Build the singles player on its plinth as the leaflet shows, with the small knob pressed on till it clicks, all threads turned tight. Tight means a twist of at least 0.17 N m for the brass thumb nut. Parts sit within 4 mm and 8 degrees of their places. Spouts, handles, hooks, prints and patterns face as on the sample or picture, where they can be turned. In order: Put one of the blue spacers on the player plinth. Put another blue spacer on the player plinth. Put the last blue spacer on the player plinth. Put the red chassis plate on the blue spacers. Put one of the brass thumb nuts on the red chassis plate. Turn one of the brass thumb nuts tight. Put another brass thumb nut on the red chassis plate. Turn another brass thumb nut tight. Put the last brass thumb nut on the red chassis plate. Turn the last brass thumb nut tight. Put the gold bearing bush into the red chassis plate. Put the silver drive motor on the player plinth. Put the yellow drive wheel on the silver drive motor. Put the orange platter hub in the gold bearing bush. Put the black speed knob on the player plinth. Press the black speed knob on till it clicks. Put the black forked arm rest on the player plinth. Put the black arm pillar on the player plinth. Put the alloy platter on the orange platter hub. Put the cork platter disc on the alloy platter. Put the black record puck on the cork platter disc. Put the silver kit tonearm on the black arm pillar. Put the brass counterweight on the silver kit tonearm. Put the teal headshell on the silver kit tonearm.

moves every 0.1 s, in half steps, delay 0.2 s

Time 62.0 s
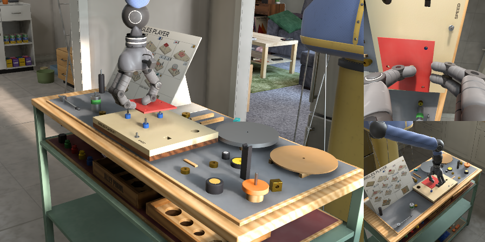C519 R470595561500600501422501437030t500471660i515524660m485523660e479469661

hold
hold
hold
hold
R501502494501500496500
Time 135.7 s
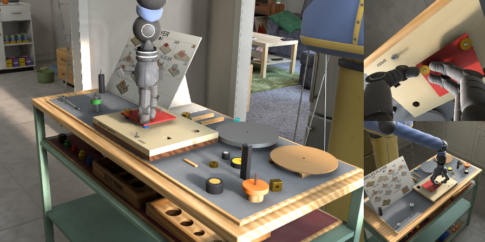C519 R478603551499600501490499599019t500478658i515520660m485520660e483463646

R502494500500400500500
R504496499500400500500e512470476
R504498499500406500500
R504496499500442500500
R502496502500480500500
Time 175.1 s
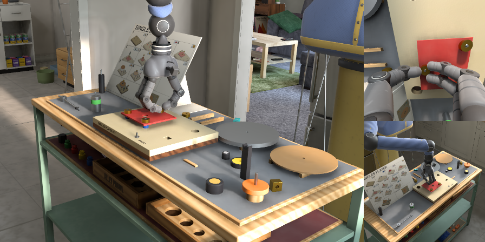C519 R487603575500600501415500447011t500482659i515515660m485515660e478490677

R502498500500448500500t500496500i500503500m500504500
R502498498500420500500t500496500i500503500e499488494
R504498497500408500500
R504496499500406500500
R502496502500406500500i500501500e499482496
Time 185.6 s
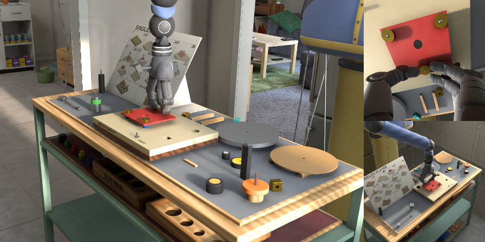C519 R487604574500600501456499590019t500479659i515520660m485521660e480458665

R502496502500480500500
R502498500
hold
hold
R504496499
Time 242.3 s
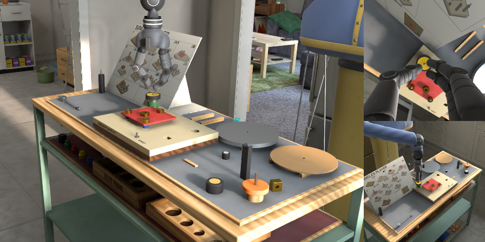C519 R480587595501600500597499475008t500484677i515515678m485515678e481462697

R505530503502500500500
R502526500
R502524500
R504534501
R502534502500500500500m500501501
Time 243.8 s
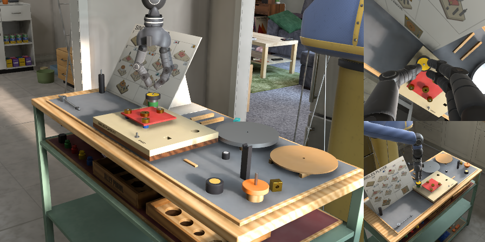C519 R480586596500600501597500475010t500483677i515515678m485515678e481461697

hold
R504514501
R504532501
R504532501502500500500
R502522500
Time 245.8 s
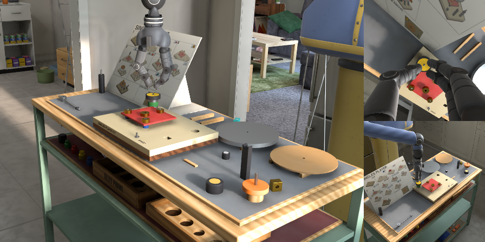C519 R480586597501600501597500475010t500483677i515515678m485515679e481461697

hold
hold
hold
hold
R512488484500504500500t500496500i500504500m500505500
R522480462500508500500t500487500i500512500m500513500
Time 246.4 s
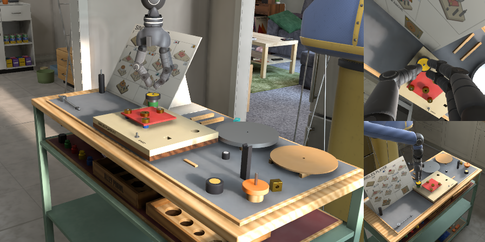C519 R480586597501600502597500475009t500484677i515515678m485515678e481461697

R536484434500512500500t500480500i500520500m500520500e494492438
R547494414500516502500t500477500i500523500m500524500e494496412
R552498403500520502500i500517500m500517500e495504404
R553500401500520500500e499508401
R554500403498520500500e502510407
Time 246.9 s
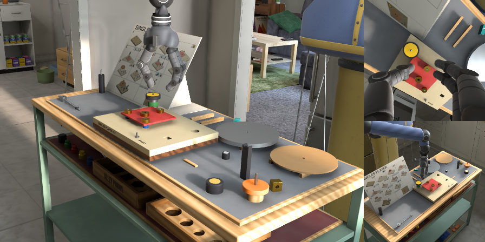C519 R488583581500600502594500465054t500461677i515537678m485537678e480459683

R554500403498520500500e505516404
R554500403498518500500e514492397
R556502402500518500500e522478391
R552498403500520500500e523490399
R554500403498520500500e524510403
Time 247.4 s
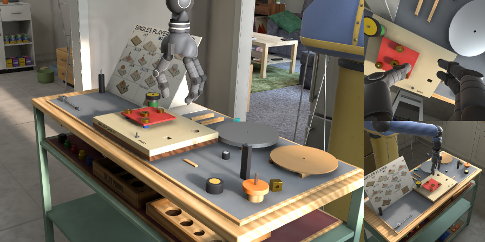C519 R502584554500600501585500448064t500456677i515543678m485543678e481459655

R552500405498518500500e524518409
R552500405498518500500e528520409
R552500403498520500500e534518406
R554500403498520500500
R556502402498520502500e548504402
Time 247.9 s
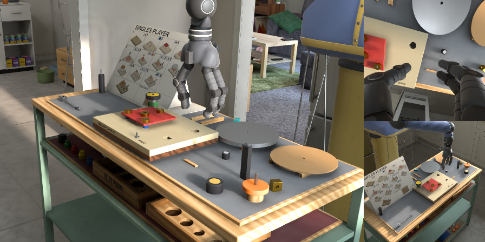C519 R516585527501600501574500433064t500456677i515543678m485543678e489460627

R554502403500520502500e557486400
R552498403498518500500e558500404
R554500403498518500500e555520413
R552502405498520500500e559526412
R552502405498520502500
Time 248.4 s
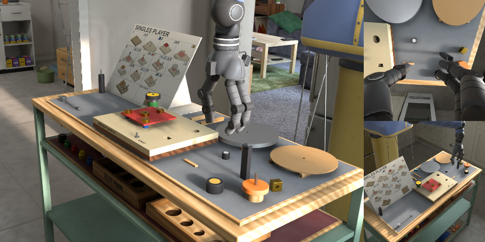C519 R530586500501600501560501420064t500456677i515543678m485543678e503459601

R552500403498520502500
R552506407498518500500
R544520420498516500500
R533532440498512502500
R519532469498506502500
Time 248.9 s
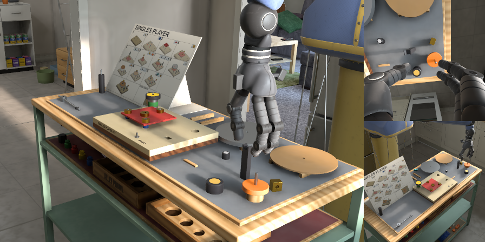C519 R543588474501600501545501411064t500456677i515543678m485543678e521466577

R507524491e518518483
R500512502
hold
hold
hold
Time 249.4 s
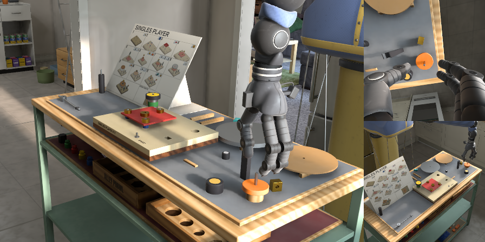C519 R546594468500600501541501409064t500456677i515543678m485543678e529472569

hold
hold
hold
R503498504
hold
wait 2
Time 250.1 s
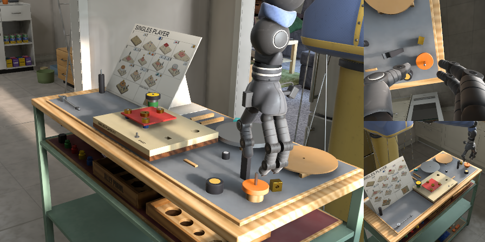C519 R546594468500600501541501409064t500456677i515543678m485543678e528472570

R500520500
R498542502
R498556502
R498556500
R500546502
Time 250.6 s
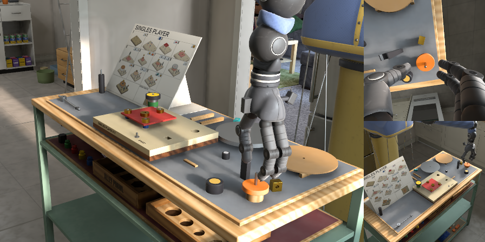C519 R546599469500600501541501409064t500456677i515543678m485543678e528476570

R500528502
R502512502500500500500
hold
hold
hold
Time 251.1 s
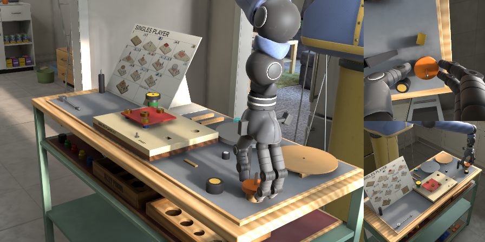C519 R545610469500600501541501409064t500456677i515543678m485543678e529483569

Rt500505500i500496500m500496500
Ri500495500m500495500
Rt500505500i500495500m500495500
Rt500505500i500495500m500495500
Rt500506500i500495500m500495500
Rt500502500i500501500m500499500
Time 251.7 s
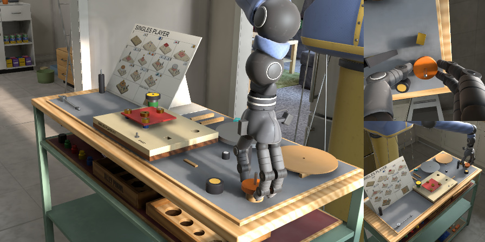C519 R545610469500600501541501409055t500461677i515538678m485538678e529483569

Rt500505498i500496499m500496499
Rt500511497i500491498m500491498
Rt500515496i500487497m500488497
Rm500488497
R504496501t500515496m500487497
R504484501m500488498
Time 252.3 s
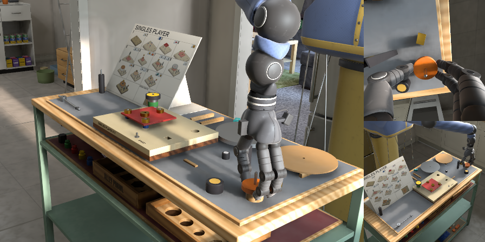C519 R545610469500600501541501409050t500464676i515537678m485537678e529483569

R502472500
R500468500
R502468502
R502458502e506472497
R499448506
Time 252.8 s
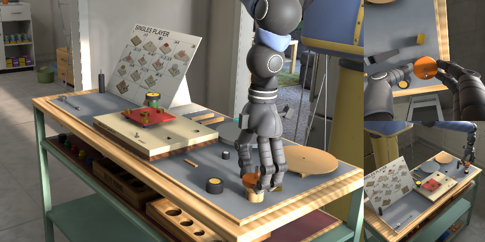C519 R545605468500600501541501409050t500464676i515536678m485536678e528481569

R482438527500502500500
R464438552500504500500
R448456571500506500500
R440478582502506500500e436484569
R436492587502506498500e436490573
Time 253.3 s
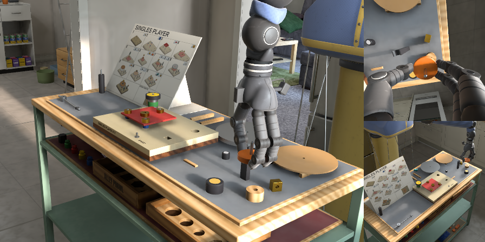C519 R541592474500600501540501408050t500464676i515536678m485536678e522470576

R440494584502506500500e441492574
R440494584502506500500e445494575
R440492582502506500500
R438492584502506500500
R438492584500506500500
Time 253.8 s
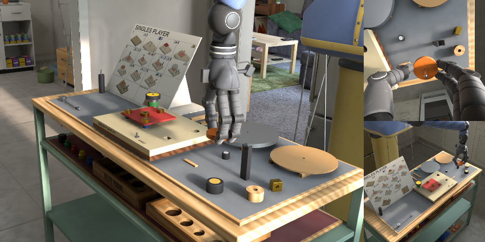C519 R524589497500600501534500406050t500464676i515536678m485536678e504466597

R438492584500506500500e459494577
R438494584502506500500e465492574
R440492582502506500500e467494576
R440492582500508500500e468498582
R440492584500508500500e472496581
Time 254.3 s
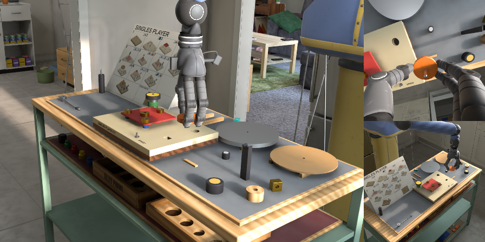C519 R506587520500600501529501404050t500464676i515536678m485536678e491463621

R438492584502506500500
R438492584502506500500
R440494584502506502500
R440494584500506502500e484496581
R440494582500506500500e488496577
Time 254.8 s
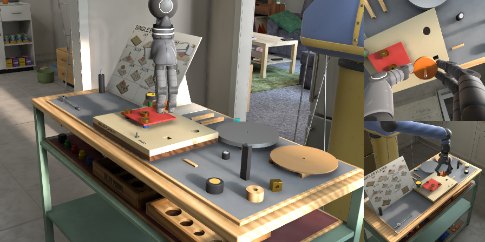C519 R488586544501600501523501403050t500464676i515536678m485536678e483462645

R447500573502506500500
R458510557502504502500
R477518532
R494518511
R502510502
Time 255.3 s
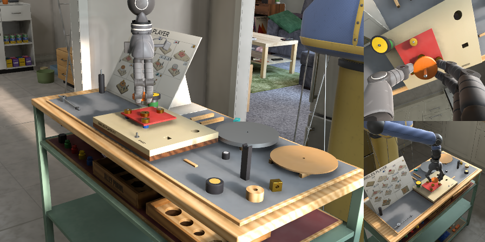C519 R473587564500600501518501402050t500464676i515536678m485536678e480462665

R504500499
hold
hold
hold
hold
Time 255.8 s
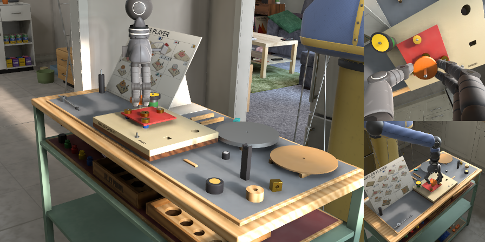C519 R472590566500600501518501402050t500464676i515536678m485536678e480463666

hold
hold
R504496499
R504496497
R504496497
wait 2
R512502502498502500500
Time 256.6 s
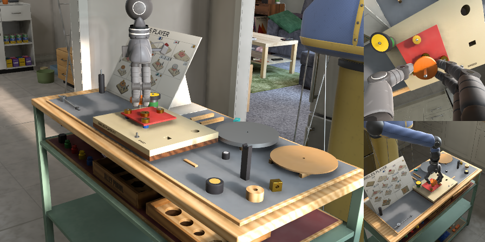C519 R472590565500600501518501402050t500464676i515536678m485536678e480463665

R521508503
R521514503498500500500
R516516500
R510518500e499510496
R506518499
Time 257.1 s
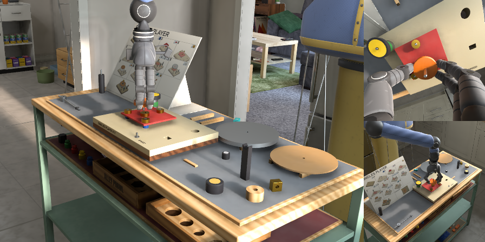C519 R475593566500600500517500401050t500464676i515536678m485536678e479465666

R504520497
R502520500
R502512500498500500500
hold
hold
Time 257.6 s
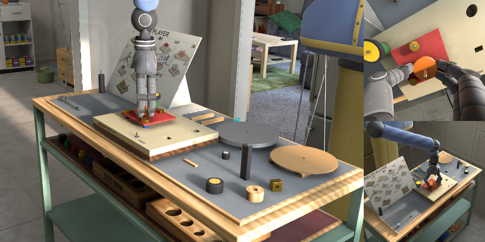C519 R475599566500600500517500401050t500464676i515536678m485536678e479468665

Rt500508498i500494499m500494498
Rt500499500i500499500m500499500
Rt500499500i500502500m500501500
Rt500498500i500503500m500503500
Rt500497500i500504500m500504500
Rt500494500i500506500m500506500
Ri500504500
Rm500503500
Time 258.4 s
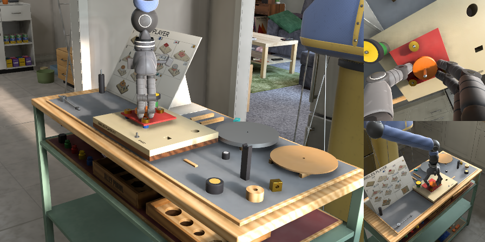C519 R475599566500600499517499401056t500461676i515539678m485539678e479468666

hold
hold
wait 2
R504488499
R504474499
R504458499
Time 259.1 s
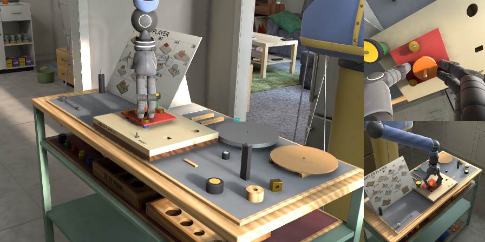C519 R475599566500600499517499401065t500456676i515543678m485543678e479468666

R502444500
R502444500e503472506
R504454499e504476497
R504470499
R504486499
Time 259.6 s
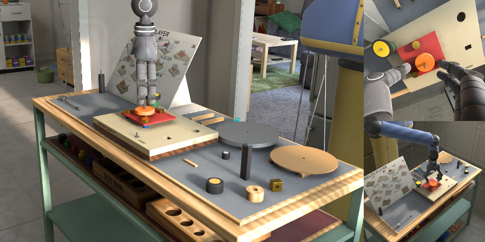C519 R475587566500600499517499401065t500456676i515543678m485543678e479463668

hold
hold
R515490490t500508500i500492500m500492500
R533486477t500512500i500488500m500488500
R557494461t500512500i500489500m500488500
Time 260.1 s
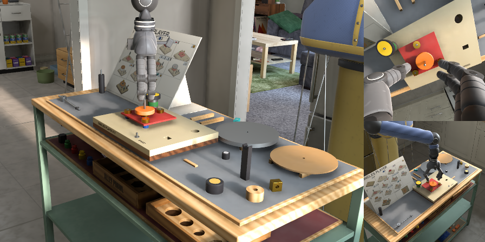C519 R476585566500600499517499401064t500456676i515543678m485543678e480460668

R573508448t500512500i500489500m500488500e505508441
R580516441502500500500t500503500i500498500m500498500e507510430
R584516439t500513496i500490498m500490497e509516428
R584518441t500504500i500496500m500495500e511520427
R584516441e512520431
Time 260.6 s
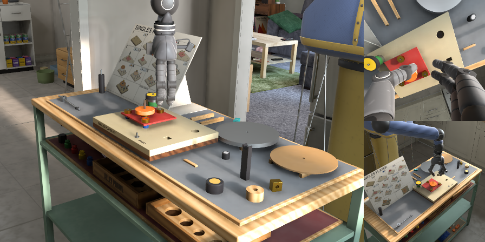C519 R492586553500600500517500401035t500471676i515529678m485528678e481461656

R584518442t500500501i500499500m500499500e515524427
R584518442t500514495i500489497m500490497e519524424
R582516441t500502500i500499500m500498500e523520424
R584520441t500506498i500495499m500494499e525526423
R580524443500500500500t500492503i500504502m500505502e527526425
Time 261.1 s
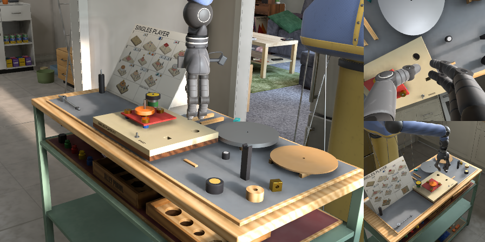C519 R514592537500600500517501401013t500483674i515519676m485519676e485465635

R575530446
R557542461
R537548476
R517538489
R508526497
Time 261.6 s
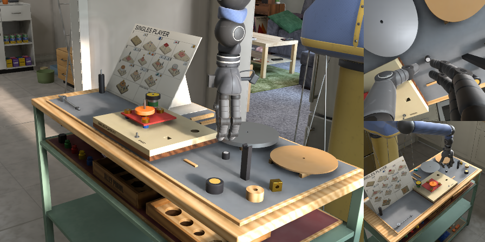C519 R533601524500600501517501401024t500476676i515522678m485522678e493472615

R502510502500500500500
hold
hold
hold
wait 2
R502498500
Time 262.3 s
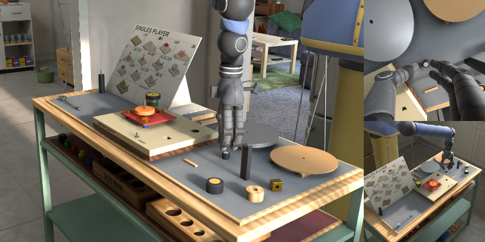C519 R534606523500600501517501401024t500476676i515522678m485523678e493477613

hold
R502498502
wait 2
R502498500
R502500500
R504516499
R504532499e501518494
R504532499
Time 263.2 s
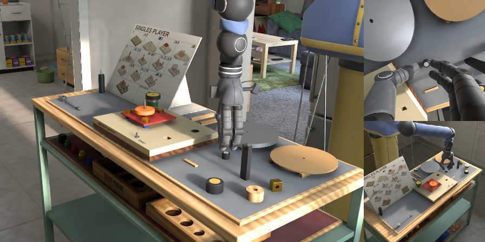C519 R534607523500600501517501401024t500476676i515522678m485523678e493477613

R502522498
R502512502
hold
hold
R504498499
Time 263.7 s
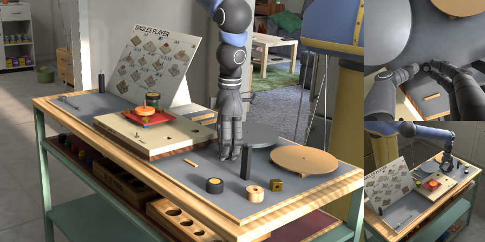C519 R534614523500600501517501401024t500476676i515522678m485523678e494481612

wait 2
Rt500504500i500496500m500496500
Rt500505500m500495500
Rt500505500i500495500m500495500
Rt500505500i500495500m500495500
Rt500505500i500495500m500495500
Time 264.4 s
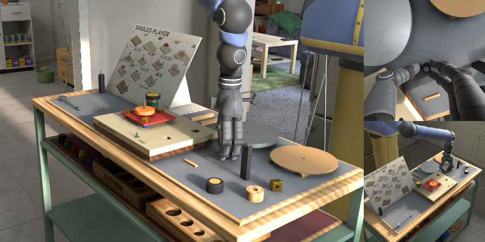C519 R534614523500600501517501401019t500479676i515520678m485520678e494481612

Rt500499500i500499500m500494500
Rt500502499i500499499m500498499
Rt500505498i500497498m500497498
Rt500509497i500495498m500496498
Rt500507497
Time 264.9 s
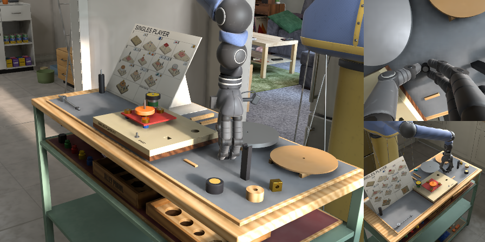C519 R534614523500600501517501401013t500481677i515517678m485516679e494481612

hold
Rm500495498
R502494500t500506498
R502482500i500495498
R498466500
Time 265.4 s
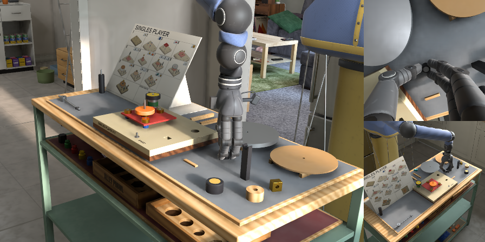C519 R534614523500600501517501401011t500483676i515516678m485516678e494481612

R476446504
R449436508
R423450510i500495499e482466541
R405470513t500507498m500495498e484476539
R395478514e484486539
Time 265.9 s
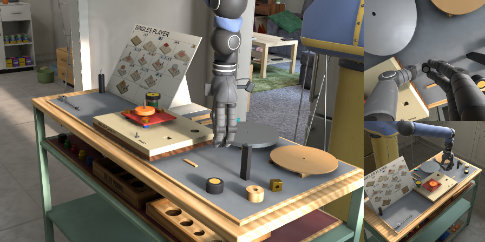C519 R528603524500600501517501401011t500483676i515516677m485516678e492475616

R393478515i500494498e485486537
R395478516e487488534
R397478516e492488526
R397478516e493492521
R397480514e495494517
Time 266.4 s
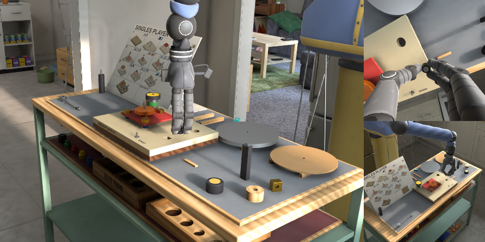C519 R499597528500600501517501401010t500483676i515516678m485516678e488469627

R409488512e497498509
R425500510
R456510505
R486518502
hold
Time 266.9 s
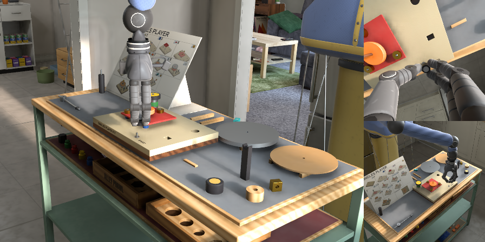C519 R473594531501600501517501401010t500483676i515516678m485516678e486467631

hold
hold
hold
R502500500
hold
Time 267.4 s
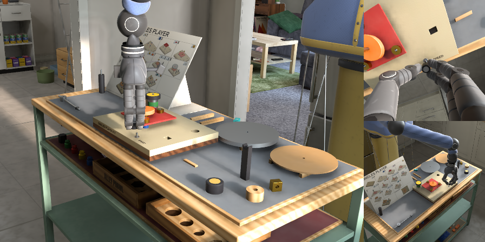C519 R471597532500600501517501401010t500483676i515516678m485516678e486469631

hold
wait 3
R504496499
hold
R504496499
hold
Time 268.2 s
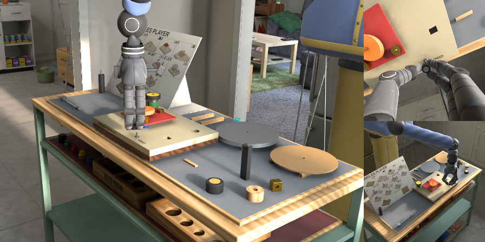C519 R471597532500600501517501401010t500483676i515516678m485516678e486469631

hold
R510508502498500500500
R517518505
R513518504
R506512501
R504510499
R504508499
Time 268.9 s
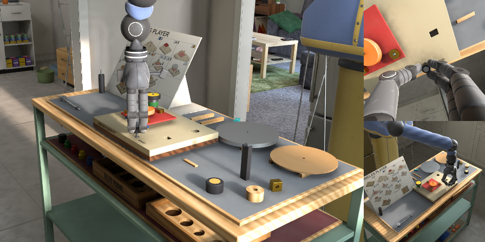C519 R473601532500600500517500401010t500483676i515516678m485516678e486471632

R504504499
hold
hold
hold
Rt500504498i500497499m500497499
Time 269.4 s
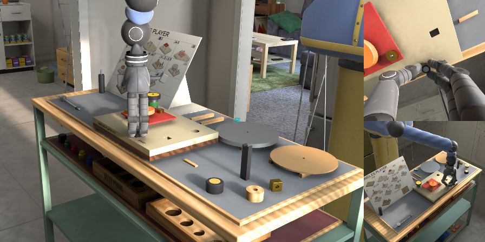C519 R473603532500600500517500401010t500483676i515516678m485516678e486473632

R502496500t500501500i500499500m500499500
Rt500498500i500502500m500502500
Rt500497500i500503500m500503500
Rt500496500i500504500m500504500
Rt500495500i500505500m500505500
Rt500496500
Rt500497500m500502500
